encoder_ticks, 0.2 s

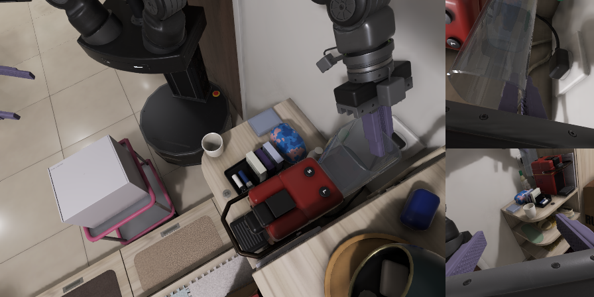R joints 56 54 71 94 5 70 94, 484 -51 291, -21 94 -27, 98 18 -13, 110. L joints 67 22 15 62 -9 42 -13, 432 814 292, 45 46 -77, -71 70 1, 8. Torso joints 507. Camera 687 636 733, -37 -23 -90, -29 95 -13
2681,2657,2858,3121,2107,2849,3122,110,2815,2293,2217,2749,1944,2525,1900,8,507

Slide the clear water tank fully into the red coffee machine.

2681,2658,2858,3121,2106,2849,3121,110,2815,2297,2218,2746,1948,2528,1900,0,508
